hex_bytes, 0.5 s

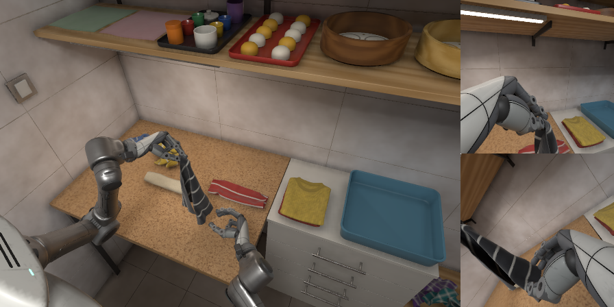R -91 813 528, -85 20 49, 50 0 87, 32, tips 15 27 134, 26 75 136, 7 75 135, -11 44 71. L -189 619 636, 69 73 -2, -34 30 -89, 0, tips 17 -42 136, 27 -53 135, 7 -51 136, -11 -46 61. Base. Camera 1806, -4 69 72, 100 5 0

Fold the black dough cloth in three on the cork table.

7F283D7B17C67EB7F9B128008008008008008008008008008008008007ED7E97F39B671C5FDFFF800800800800800800800800800800800800800800800
